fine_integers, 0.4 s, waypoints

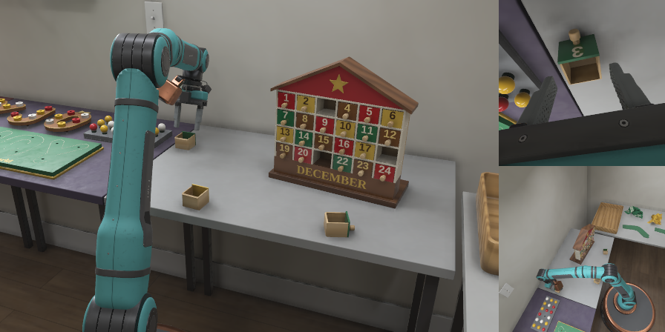R 730 328 72, -34 -6 -94, 18 -98 0, 67. Base. Camera -515 -685 671, 77 47 -43, 52 -85 1
73024,32812,7230,30518,2737,-5367,6656,0,0,0

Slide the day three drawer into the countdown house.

71734,32572,3069,30558,2470,-5391,6656,-8,-21,0
